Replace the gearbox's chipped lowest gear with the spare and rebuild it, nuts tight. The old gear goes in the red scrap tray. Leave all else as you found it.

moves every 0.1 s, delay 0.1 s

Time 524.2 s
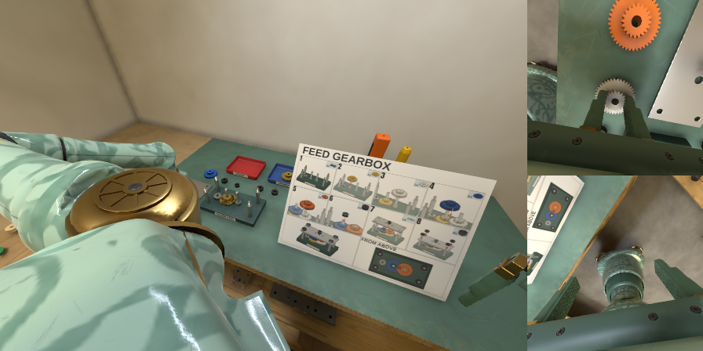C538 R572568258500600499546499411110e594508190 L427623363500600501539500592028e394533308 E562539

hold
hold
L500494500
L500484500
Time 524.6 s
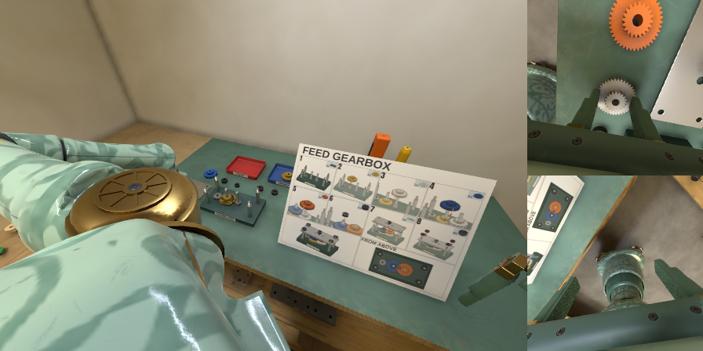C538 R572568258500600499546499411110e594508190 L427624362500600500539500592044e394533308 E562539

L505476501e500489497
L513473502e502488502
L524474504e505487510
L535477507e509488519
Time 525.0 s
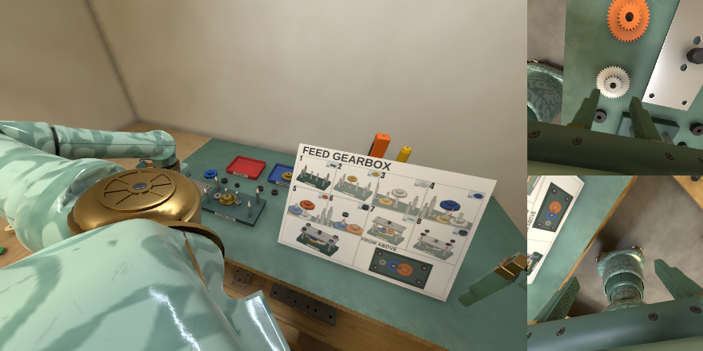C538 R572568258500600499546499411110e594508190 L431613363500600501538500592044e395529307 E562539

L542481508e512491525
L545484508e515495529
L545487508e516498530
L545488508e519500531
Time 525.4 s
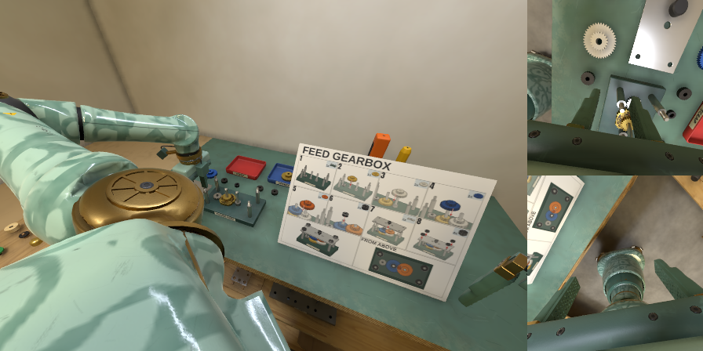C538 R572568258500600499546499411110e594508190 L449605366499600500539500592044e400525317 E562539

L542490508e519501529
L536492507e516504524
L523494504e512502516
L510497501
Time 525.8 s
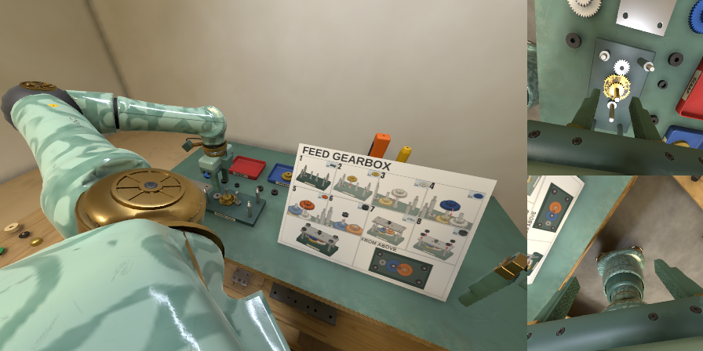C538 R572568258500600499546499411110e594508190 L467602369499600500539500592044e409525331 E562539

hold
hold
hold
hold
L500510500
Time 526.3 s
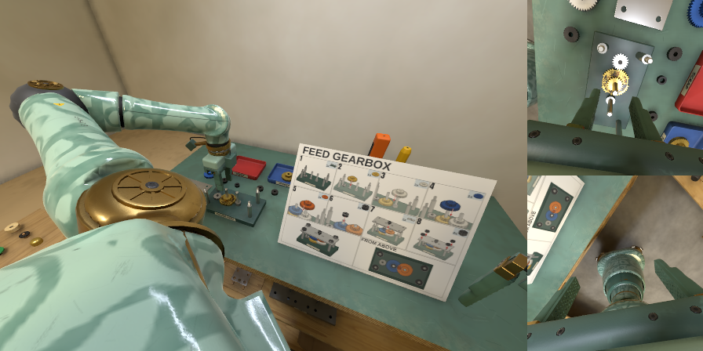C538 R572568258500600499546499411110e594508190 L468601369500600500539500592044e409525331 E562539

L500521500
L500527501
L499528500
L499524500
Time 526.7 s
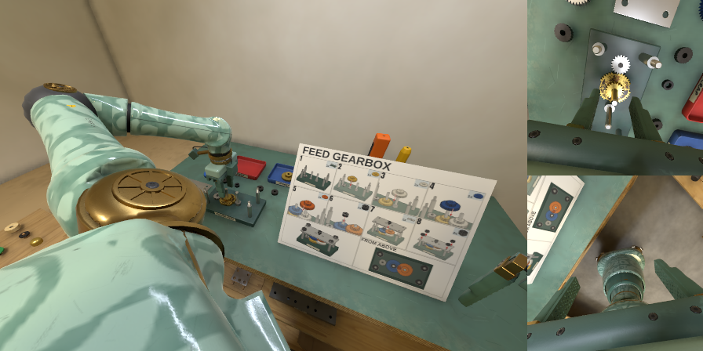C538 R572568258500600499546499411110e594508190 L468611369500600500539500592044e411527333 E562539

L500518500e504507505
L500510499e501506502
hold
hold
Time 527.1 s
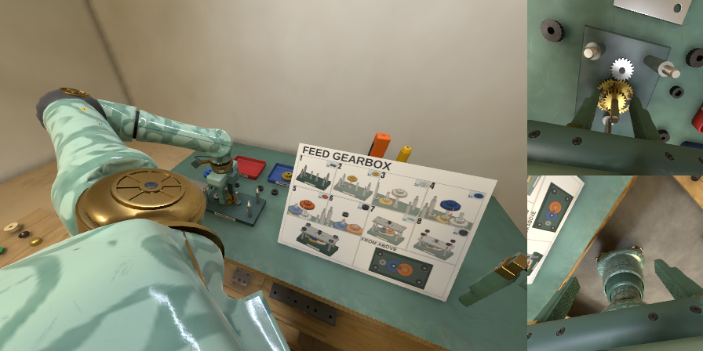C538 R572568258500600499546499411110e594508190 L468617369500600500539500592044e412529335 E562539

L500500500500501500460
L500500500500501500460
L500500500500500500467
hold
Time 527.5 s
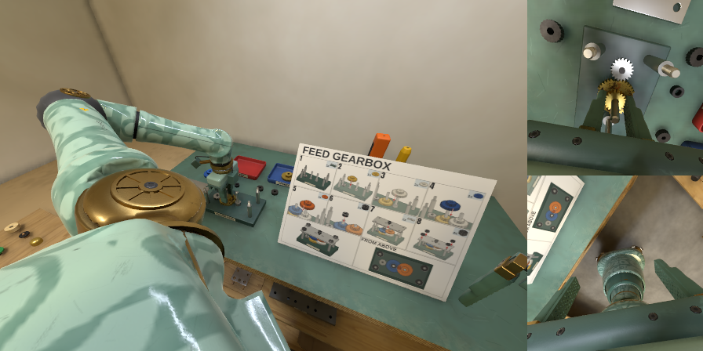C538 R572568258500600499546499411110e594508190 L468617369500600500539500592027e413529336 E562539

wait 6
L500487500
L500472500
L500459500
L500454504e492492490
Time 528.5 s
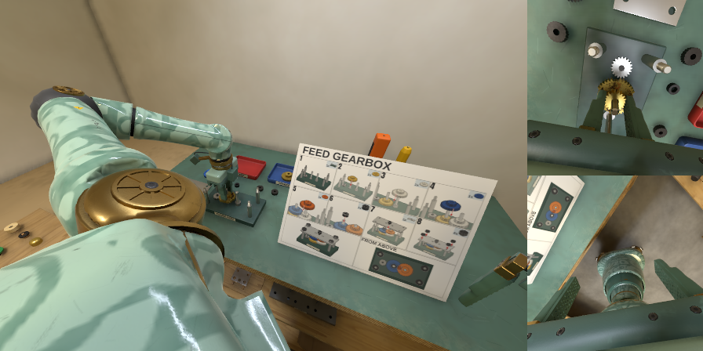C538 R572568258500600499546499411110e594508190 L468612369500600500539500592027e411528334 E562539

L504465519
L508480537
L512496547
L513507550
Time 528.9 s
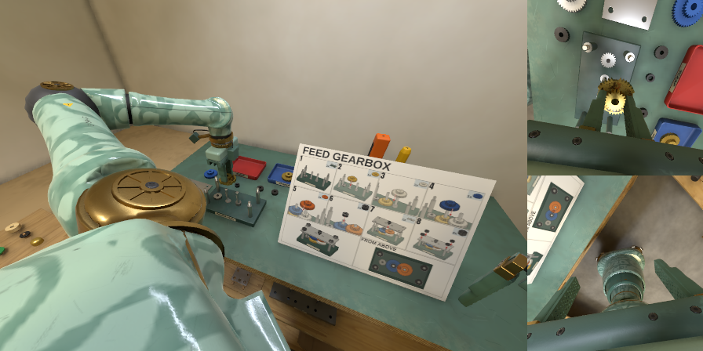C538 R572568258500600499546499411110e594508190 L470598377500600500539500592027e413527336 E562539

L512512550
L511514550
L511515550
L512516549
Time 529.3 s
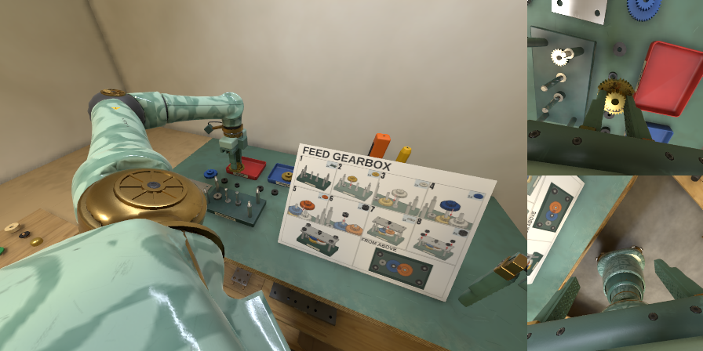C538 R572568258500600499546499411110e594508190 L476604402500600499539501592027e431536350 E562539

L510514544
L508511535
L504505520
L501501506
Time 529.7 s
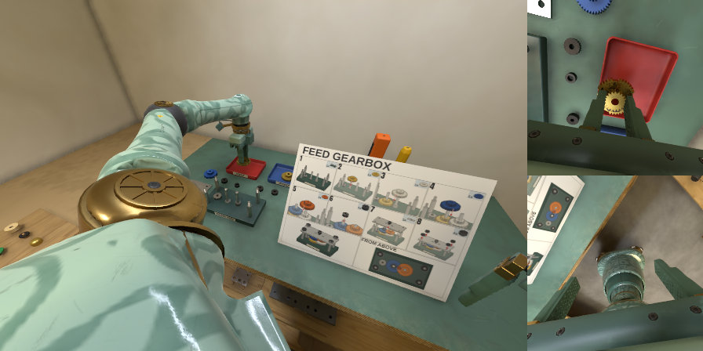C538 R572568258500600499546499411110e594508190 L480609417500600499539501592027e445542355 E562539

hold
hold
L501508501
L502517502
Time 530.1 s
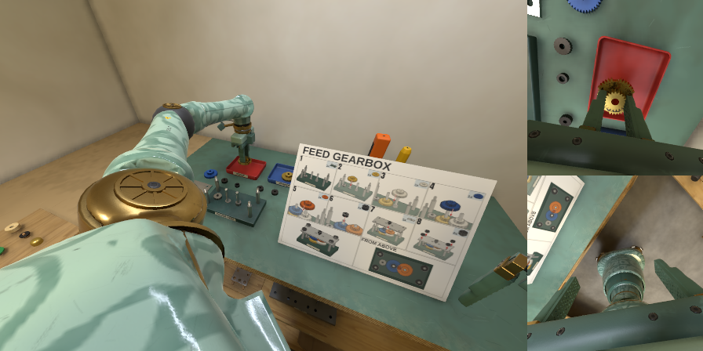C538 R572568258500600499546499411110e594508190 L480610419500600500539500592027e447542356 E562539

L503521501
L503520501
L502516501
L500510500
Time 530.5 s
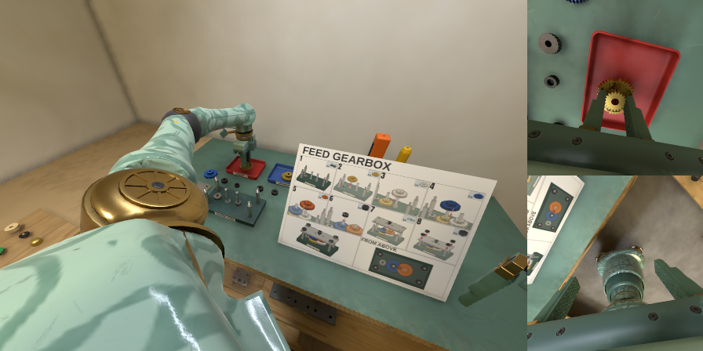C538 R572568258500600499546499411110e594508190 L482619420500600500539500592027e451546357 E562539

L500506499
L499504500
hold
L500500499
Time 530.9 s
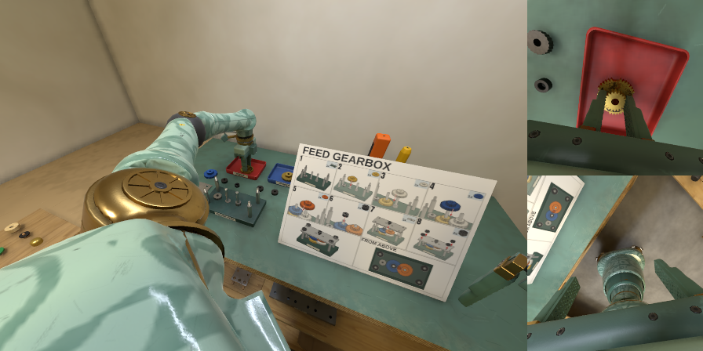C538 R572568258500600499546499411110e594508190 L482623420500600500539500592027e452548357 E562539

hold
hold
L500500500500500500517
hold
hold
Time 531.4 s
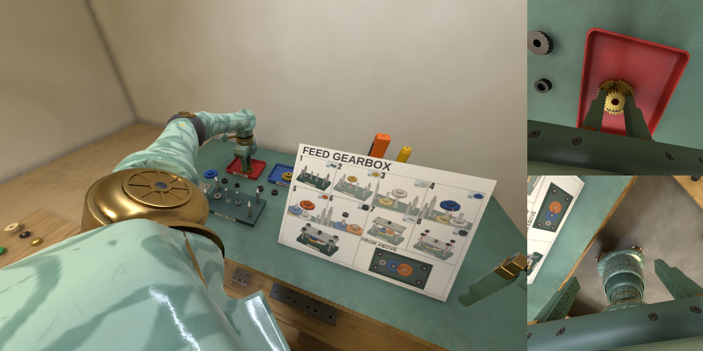C538 R572568258500600499546499411110e594508190 L482623420500600500539500592035e452548357 E562539

hold
L500498499
L500491499
L501482499
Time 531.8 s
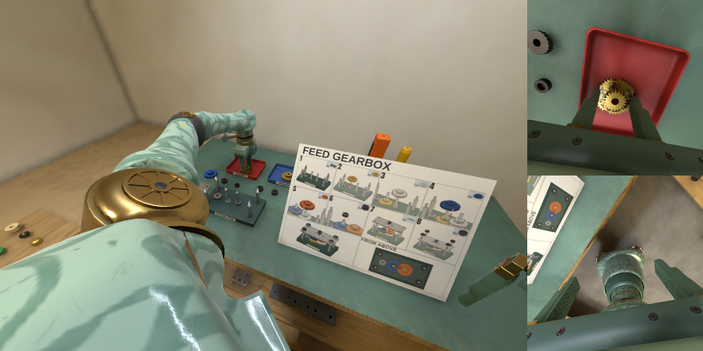C538 R572568258500600499546499411110e594508190 L482623420500600500539500592044e452548357 E562539

L510477497
L521477494
L534484490
L544491487
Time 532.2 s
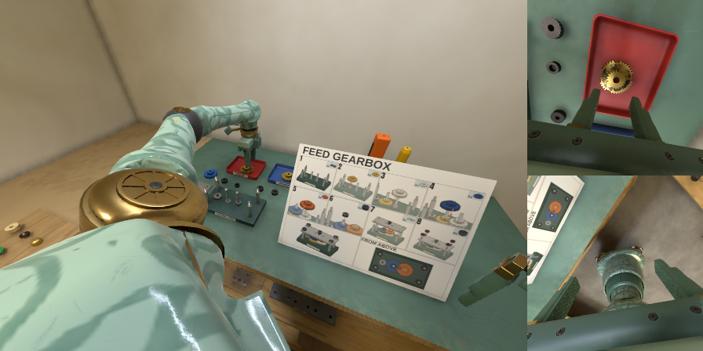C538 R572568258500600499546499411110e594508190 L488613418500600500539500592044e451545357 E562539

L548496486e522500504
L549499486
L549500486
L547502486
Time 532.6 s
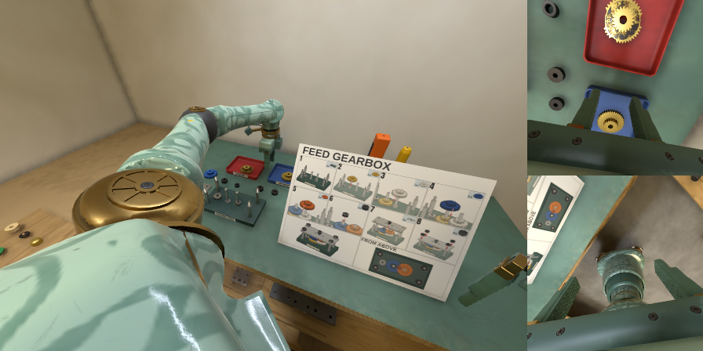C538 R572568258500600499546499411110e594508190 L509612412500600500539500592044e460545358 E562539

L540502488
L532501491
L518500495
L506500498
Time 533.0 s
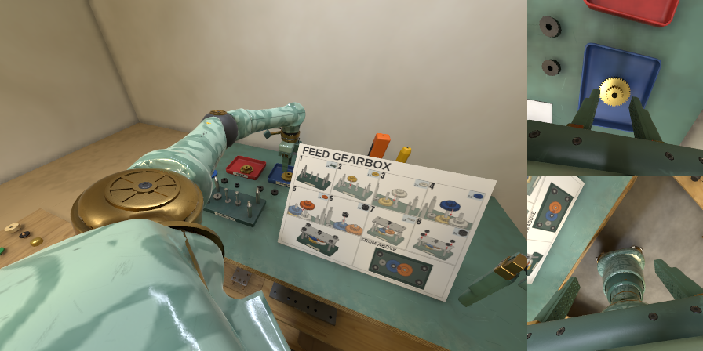C538 R572568258500600499546499411110e594508190 L525613407500600500539500592044e473548358 E562539

hold
hold
L501511499
L503521498
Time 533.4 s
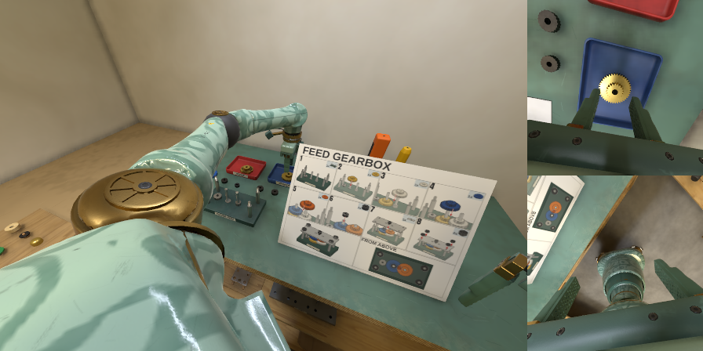C538 R572568258500600499546499411110e594508190 L526615407500600500539500592044e474548358 E562539

L502522499
L500517500
L500510499
hold
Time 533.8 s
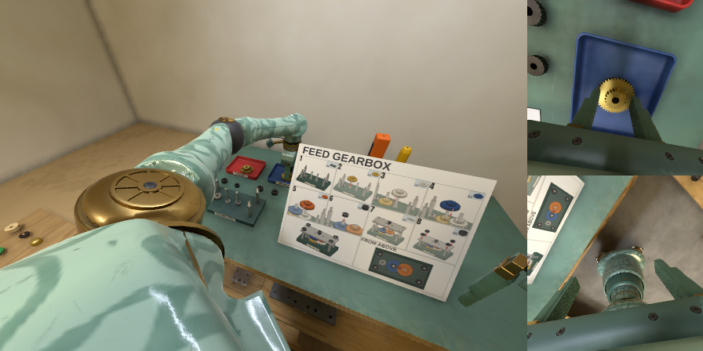C538 R572568258500600499546499411110e594508190 L527623407500600500539500592044e476552357 E562539

hold
L499499500500500500460
L499499500500500500460
L499499500501500500471
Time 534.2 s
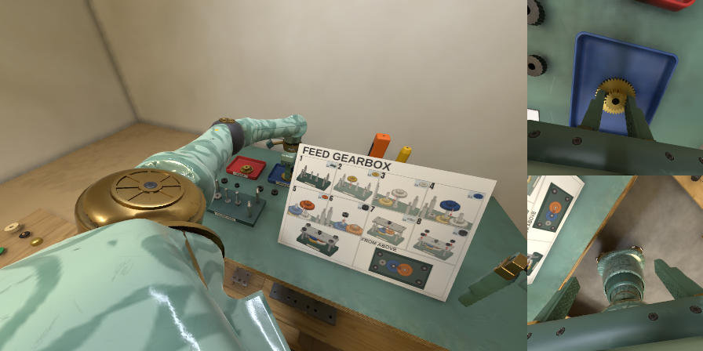C538 R572568258500600499546499411110e594508190 L526623407500600500539500592027e476552357 E562539

hold
L500499500500500500500
hold
hold
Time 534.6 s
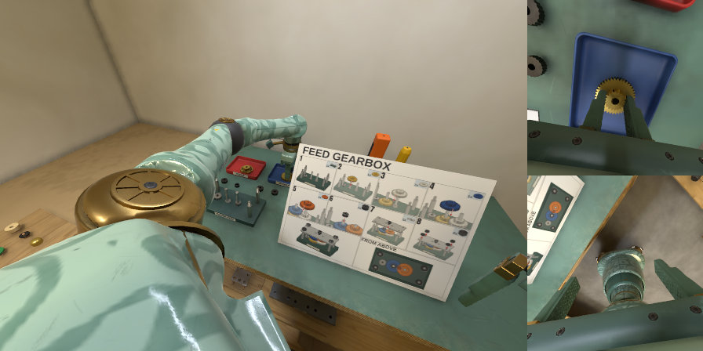C538 R572568258500600499546499411110e594508190 L526623407500600500539500592027e476552357 E562539

hold
hold
hold
L499498499
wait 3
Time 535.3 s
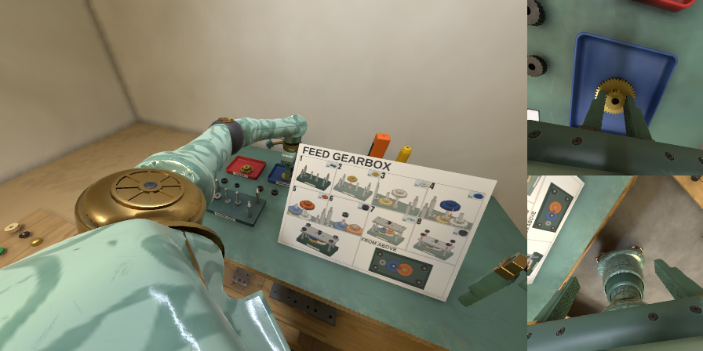C538 R572568258500600499546499411110e594508190 L526623407500600500539500592027e475552357 E562539

L500488499
L498477498
L489472493
L478472486
